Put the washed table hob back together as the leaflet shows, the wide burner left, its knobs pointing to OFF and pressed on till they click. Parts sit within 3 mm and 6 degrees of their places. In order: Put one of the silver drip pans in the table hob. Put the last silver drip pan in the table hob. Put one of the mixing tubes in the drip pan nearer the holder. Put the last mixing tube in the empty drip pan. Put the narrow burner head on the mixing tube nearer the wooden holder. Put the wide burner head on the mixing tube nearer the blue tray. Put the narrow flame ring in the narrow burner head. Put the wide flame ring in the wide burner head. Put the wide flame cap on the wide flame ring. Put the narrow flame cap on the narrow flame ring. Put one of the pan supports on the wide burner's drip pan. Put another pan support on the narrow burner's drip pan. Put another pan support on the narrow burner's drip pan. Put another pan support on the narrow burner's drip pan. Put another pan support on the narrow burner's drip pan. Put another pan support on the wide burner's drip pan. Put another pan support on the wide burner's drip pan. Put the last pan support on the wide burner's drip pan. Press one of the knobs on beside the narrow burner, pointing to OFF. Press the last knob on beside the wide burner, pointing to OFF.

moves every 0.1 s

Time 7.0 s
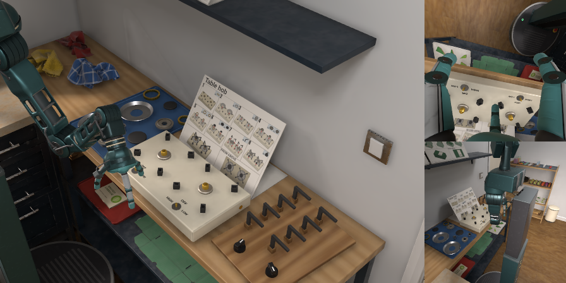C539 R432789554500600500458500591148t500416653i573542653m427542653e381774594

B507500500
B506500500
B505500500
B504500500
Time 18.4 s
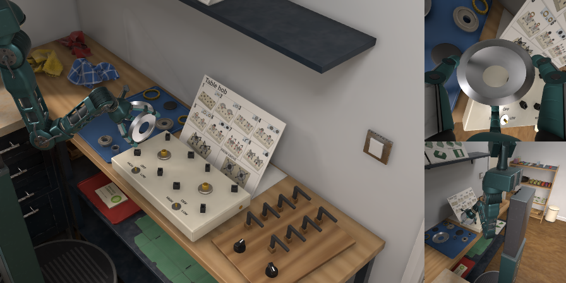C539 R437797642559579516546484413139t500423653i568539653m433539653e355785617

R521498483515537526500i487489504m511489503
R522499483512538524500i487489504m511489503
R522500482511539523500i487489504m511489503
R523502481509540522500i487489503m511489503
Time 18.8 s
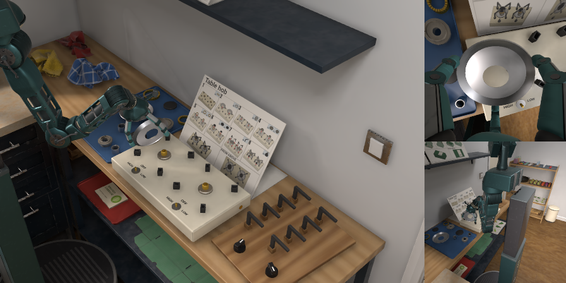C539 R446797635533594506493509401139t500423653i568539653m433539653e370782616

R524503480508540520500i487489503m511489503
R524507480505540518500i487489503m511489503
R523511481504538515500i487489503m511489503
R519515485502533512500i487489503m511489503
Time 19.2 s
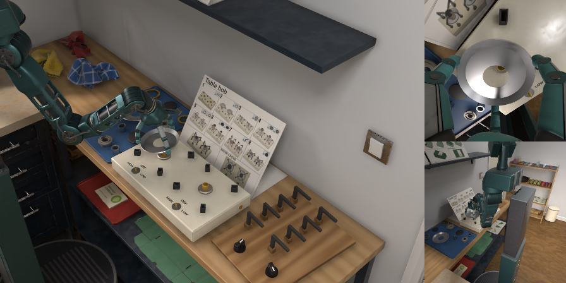C539 R455801627510600501440507421139t500423653i568539653m433539653e381778615

R513518488501526509500i487489503m511488503
R507518493500516507500i487489503m511488503
R502516497499507505500i487489503m511488503
R500509500499502502500i487489504m511488503
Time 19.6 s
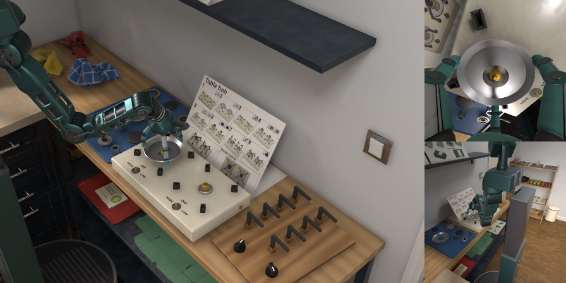C539 R458808624500600500424500435139t500423653i568539653m433539653e384777615

Ri487489504m511488503
R500500500i487489504m511488503
Ri487489503m511488503
Rt500509502i487489503m511488503
Ri487489503m511488503
R499500500i488489503m511488503
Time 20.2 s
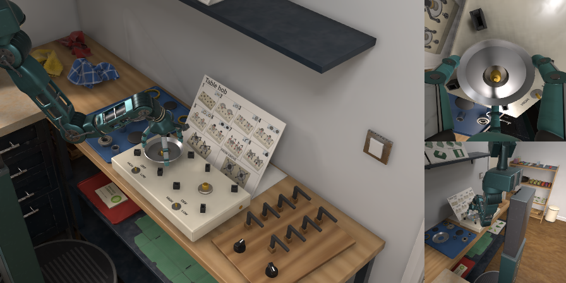C539 R458808624500600500424500435139t500423653i568539653m433539653e384777615

R500504500i488489503m511488503
R500508500i488489503m511488503
R500509500500501501500i488488503m510488503
R500509500i488488503m510488503
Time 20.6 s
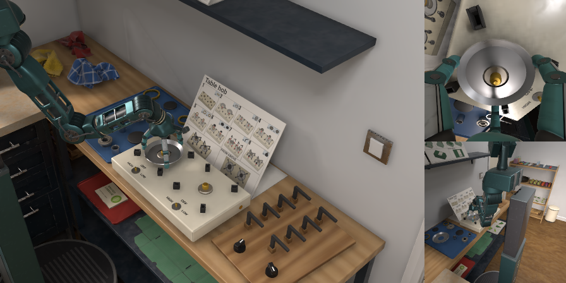C539 R458811624500600500424500435139t500423653i568539653m433539653e383777615

R500507500500500500500t500510502i488488503m510488503
R499505500i488488504m510488503
Ri488488504m510488503
Ri488488504m510488503
Ri488488503m510488503
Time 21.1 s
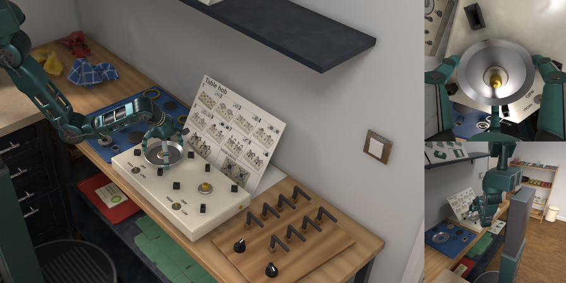C539 R458813624500600500424500435139t500423653i568539653m433539653e382777615

Ri488488503m510488503
Rt500507502i491491503m508491503
Rt500502501i497497501m503497501
R500500500t500499500i501500500m499500500
Rt500499500i501501500m499501500
R500499500t500498500i502501500m498501500
R500498500t500498500m498501500
R500496501t500497500i502501500m498501500
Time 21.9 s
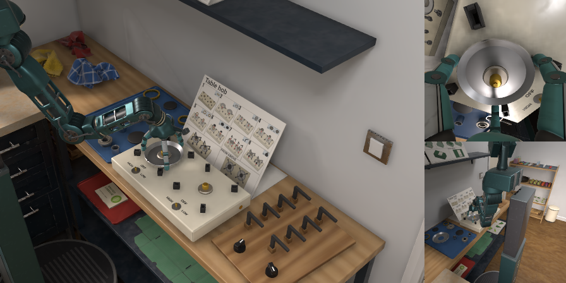C539 R458812624500600500424500435146t500420653i571541652m430541653e383777615

R499489503500499500500t500496499m498501500
R497481508500498500500m498501500
R492480520500495500500
R486484534500492500500t500499500
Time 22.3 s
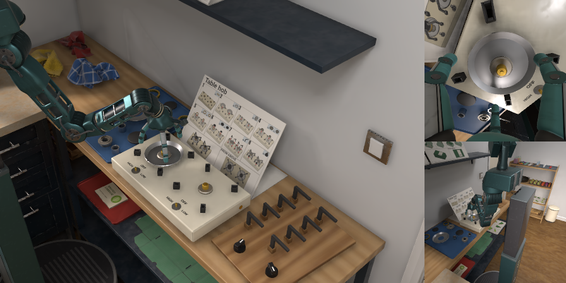C539 R456806630500600500427500431148t500417652i572542652m427542653e384777617

R480490549500489501500t500499500
R477494558500486501500
R475498561500485500500i501500500
R475499561501485500500
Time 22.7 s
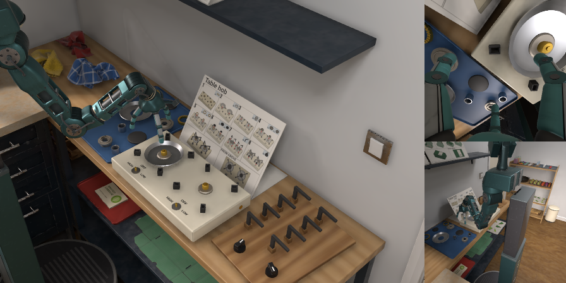C539 R446803653500600499442500418148t500416652i573542652m427542653e380778624

R475500560501486500500
R475500560501486501500
R475501561501486501500
R476502561501486500500
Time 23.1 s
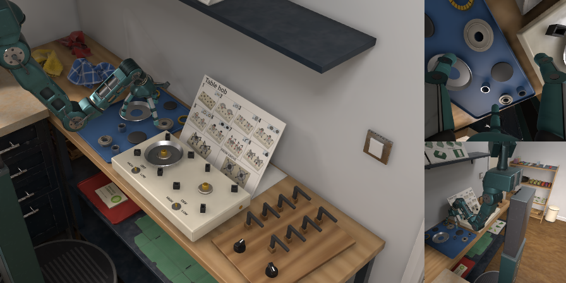C539 R435804678500600500460500408148t500416652i573542652m427542653e378778633

R476506561501486500500
R476509560501487500500
R477514556501488500500
R479519550501490500500
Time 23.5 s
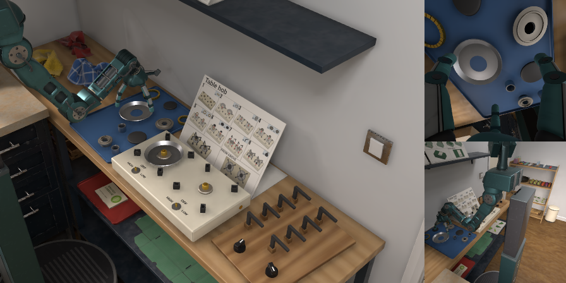C539 R425808702500600499478499403148t500416652i573542652m427542653e376776643

R484524538501492500500
R490526526501495500500
R496524513
R499519504
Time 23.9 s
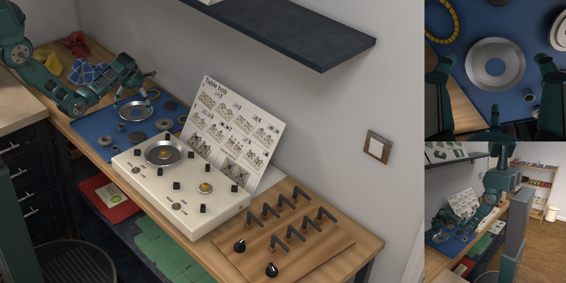C539 R421818712500600500483500401148t500416652i573542652m427542653e375774648

R500511500
hold
hold
hold
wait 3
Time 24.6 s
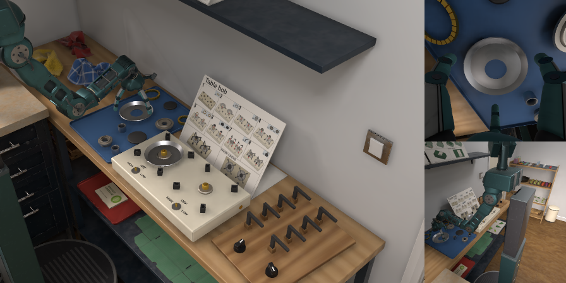C539 R421820712500600500483500401148t500416652i573542652m427542653e374775647

R501507500
R501514500
R500517500
R500514500
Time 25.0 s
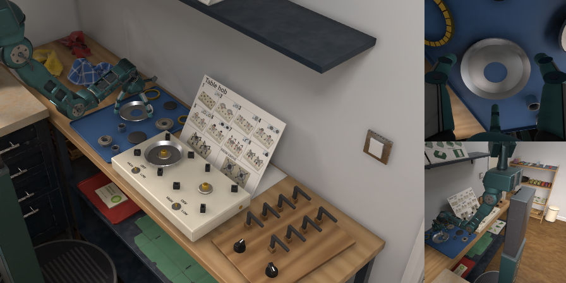C539 R422825712499600500483500401148t500416652i573542652m427542653e374775647

R500510500
R500507500
hold
hold
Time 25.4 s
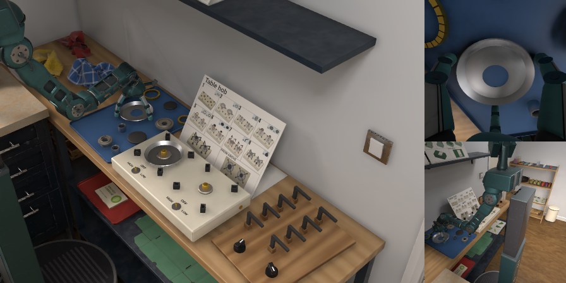C539 R421828712499600500483500401148t500416652i573542652m427542653e374775647

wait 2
Rt500503500i497498500m502499500
Rt500505500i495497500m504498500
Rt500505500m504498500
Rt500504500i496498500m504498500
Rt500503500i499500500m504498500
Rt500500501i498499501m501499501
Rt500504501i492496502m506497502
Rt500508503i486492504m511493504
Rt500511503i484491504m515492504
Rm514492503
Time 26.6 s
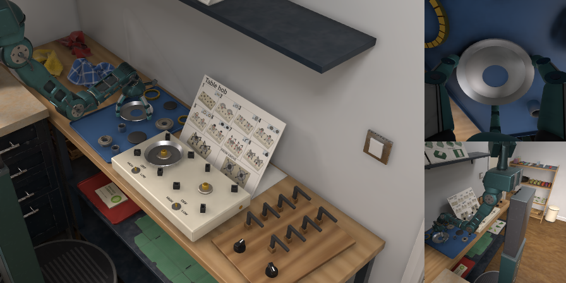C539 R421828712500600501483500401139t500422653i567539653m433539653e374775647

Rt500510502
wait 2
R501489497
R504478491499501500500
R510470478500505500500
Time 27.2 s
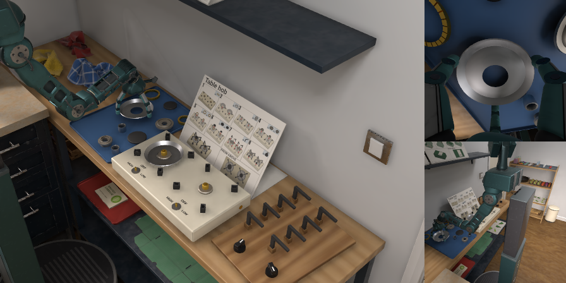C539 R423822710500600500482500402139t500422653i567539653m433539653e374776646

R515468463500509500500
R519471450500513500500
R522476443499515500500
R523482440499517501500
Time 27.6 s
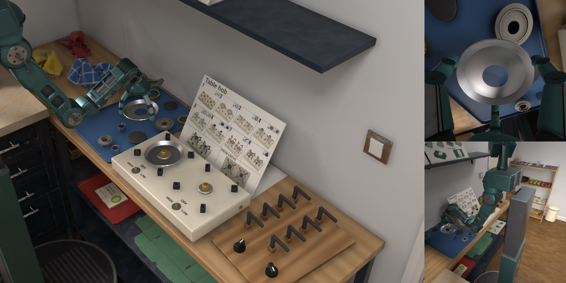C539 R430812692500600501467501406139t500422653i567539653m433539653e374778638

R524485439499517501500
R525487438499518500500
R526488439499519500500
R527488440499519500500
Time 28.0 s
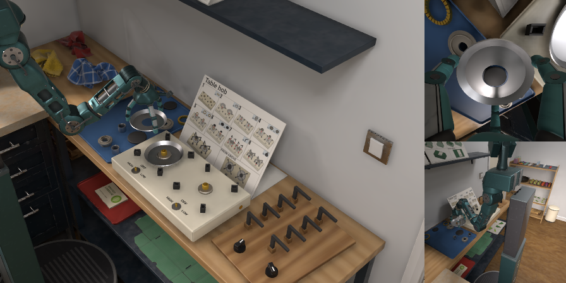C539 R441806664500600501441500419139t500422653i567539653m433539653e376779630

R528488440499519500500
R529488440499518500500
R531489441499518500500
R533488442499518500500
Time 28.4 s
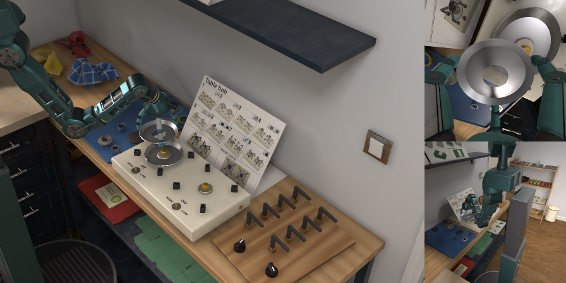C539 R454801639500600500422500438139t500422653i567539653m433539653e383777622

R534488442500517500500i486491503m513491503
R535488443500516500500
R537488444499515499500i486491503m513491503
R538487445499514499500i486491503m513491503
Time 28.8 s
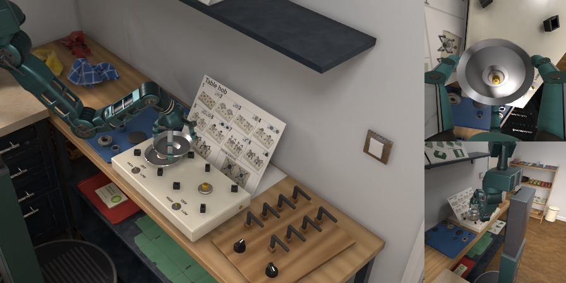C539 R467797619499600501411500455139t500422653i567539653m433539653e394771614

R538488447499513500500i486491503m513491503
R538488448499512500500i487491503m513491503
R537489450499510499500i487491503m513491503
R534491454500509499500i487491503m513491503
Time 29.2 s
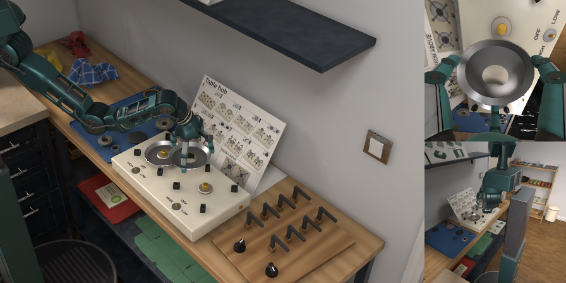C539 R485792594499600500404499472139t500422653i567539653m433539653e407759604

R531493459500508499500i487491503m513490503
R525494466499506499500i487491503m513490503
R520497474499504499500i487491503m513490503
R514500483499503499500i487491503m513490503
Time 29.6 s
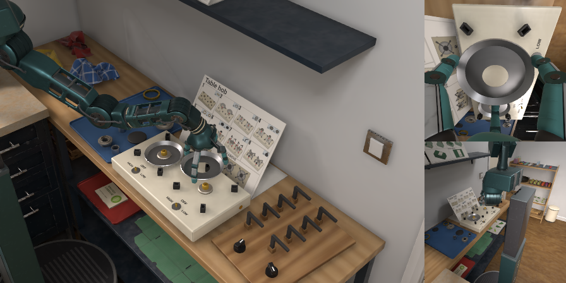C539 R494790582499600500402499480139t500422653i567539653m433539653e415746597

R509502489i487491503m513490503
R504502495i487491503m513490503
R502501499500500499500i487491503m513490503
Ri487491503m513490503
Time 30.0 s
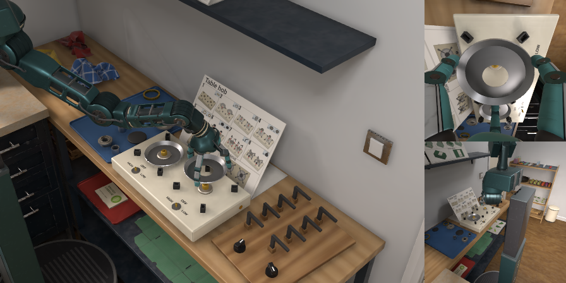C539 R496791579499600500402499481139t500422653i567539653m433539653e417743595

Ri487491503m513490503
Ri487490503m513490503
R499504500i487490503m513490503e499506500
R499512500i487490503m513490503e499514500
R499521500i487490503m513490503e500521500
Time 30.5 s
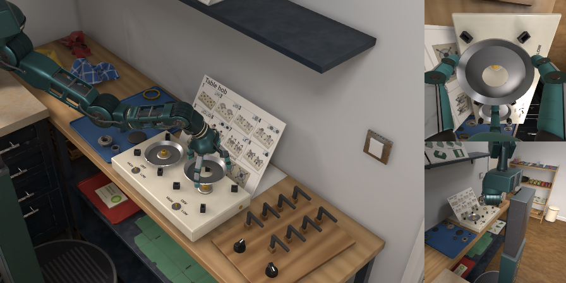C539 R496793579500600500402500481139t500422653i567539653m433539653e417745595

R500525500i487490503m513490503e500523500
R501526500i487490503m513490503e500523500
R500525501i487490503m513490503e500523500
R500521501i487490503m513490503e500523500
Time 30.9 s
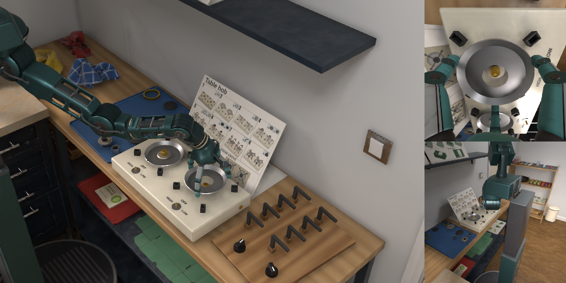C539 R496804579500600500402500481139t500422653i567539653m433539653e417755595

R499513500i487490503m513489503e500520500
R500505500i487490503m513489503
Ri487490503m513489503
Ri487490503m513489503
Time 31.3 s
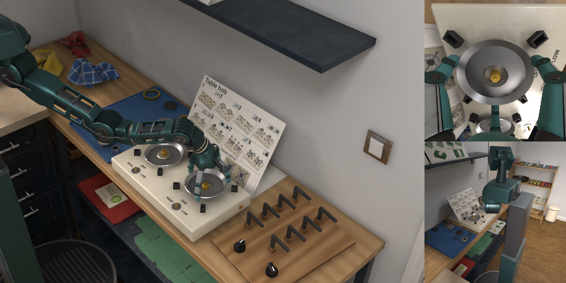C539 R497808579500600500402500481139t500422653i567539653m433539653e417760595

R499500500i487490503m513489503
Ri487490503m513489503
R500501500i487490503m513489503
R500505501i487490503m513489503
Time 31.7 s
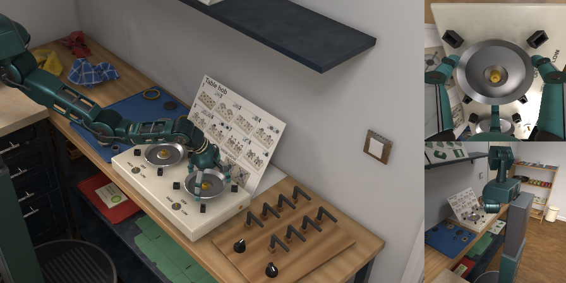C539 R496808579500600500402500481139t500422653i567539653m433539653e417760595

R499508501i487490503m513489503
R499510501i487490503m513489503
R499509500i487490503m513489503
R500506500i487490503m512489503
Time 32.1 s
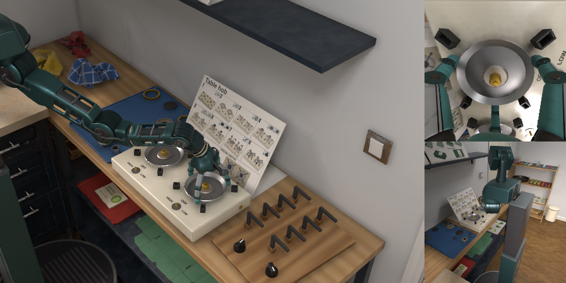C539 R496812579500600500402500481139t500422653i567539653m433539653e416761595

R500503500i488490503m512489503
R500501500i488490503m513489503
Ri488490503m513489503
Ri488490503m512489503
Ri488490503m512489503
Rt500506501i492493502m508493502
Rt500501501i498498501m502498501
Rt500499500i501500500m499500500
R500499500t500499500i501501500m499501500
Rt500498500i502501500m498501500
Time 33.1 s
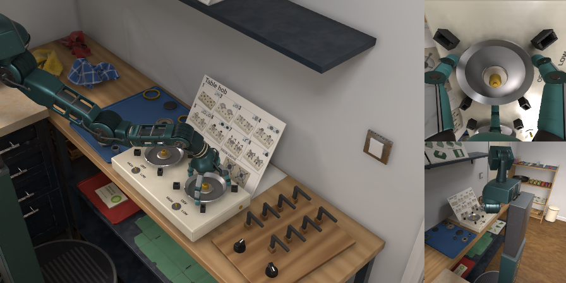C539 R496812579500600500402500481143t500420653i569540653m431540653e416761595

R500498500t500498500i502501500
R500496500t500497500i503502500m498501500
R500493500m498501500
R500490500t500498500i502501500m498501500
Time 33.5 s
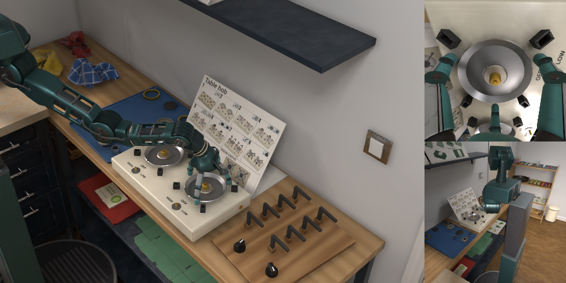C539 R496811579500600500402500481148t500416653i572542653m428541653e416760595

R500490500
R500492500
hold
hold
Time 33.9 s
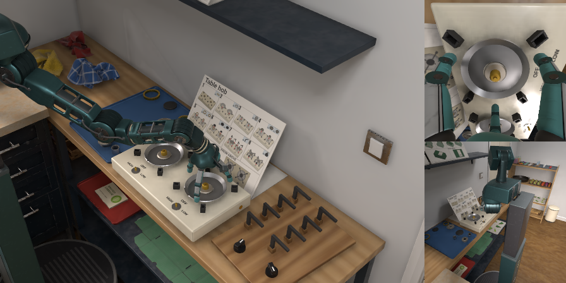C539 R496808579500600500402500481148t500415653i573542653m427542653e417760595

Rm499500500
hold
R498498502t500504500i497498500m503498500
R494493505t500510500i492495500m508495500
R489490509500498500500t500511500i490494500m510494500
R480489515500497499500t500510499i491495499m509495499
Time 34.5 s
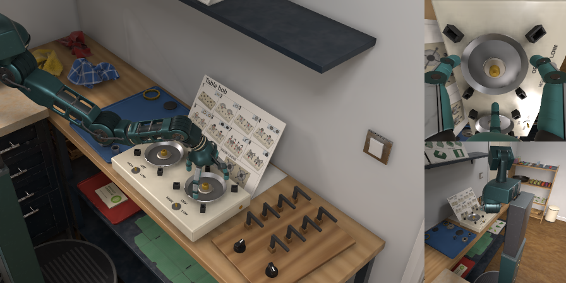C539 R494806581500600500402500480135t500424653i565538653m434538653e415763596

R472490522500495500500t500507499i491495499m509495499
R465493527500494501500t500506500i490494500m509495500
R461494531500493501500t500505500i489494500m510494500
R458497533500492501500t500506500i489494500m511494500
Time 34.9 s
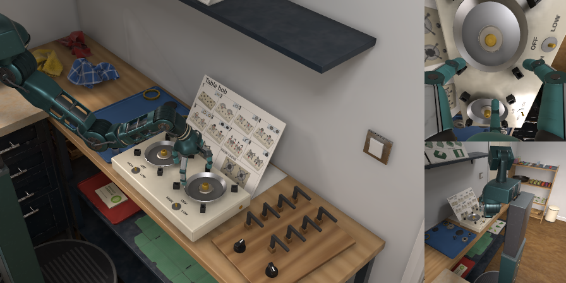C539 R481802591501600500404501473112t500433653i554531652m445532653e407775601

R457497534500490501500t500507500i489494500m510494500
R455499536501489501500t500508500i489494500m510494500
R453499536501488501500t500509500i489494500m510494500
R452500537500487500500t500509500i490494500m510494500
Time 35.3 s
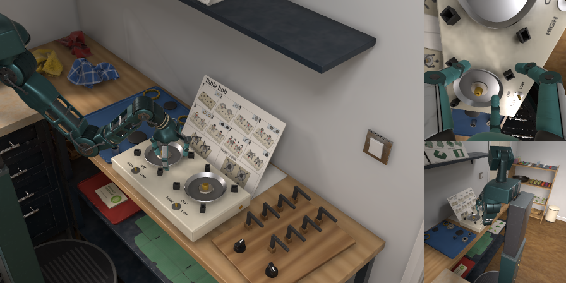C539 R462801606501600500409501458087t500442653i541524652m457525653e395786608

R452500538500486499500t500509500i491495500m510494500
R452501539500485499500t500508500i496498500m504497500
R451502538500484498500t500511500i497498500m504497500
R450504538501483496500t500512500
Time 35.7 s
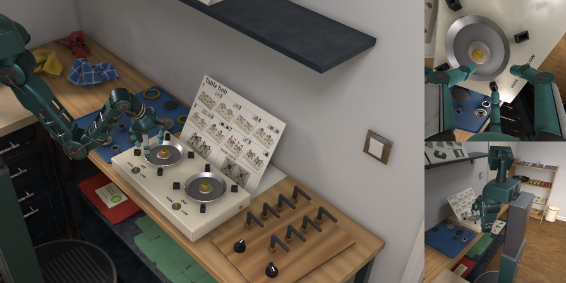C539 R442801621505600499420504440068t500453653i534520652m465520653e382794614

R450506539501482496500t500502499i496498499m505497499
R450508540501480497500t500501500i499500500m501500500
R451512539500479500500t500501500m501500500
R455518535499479503500t500509499i493496498m507496498
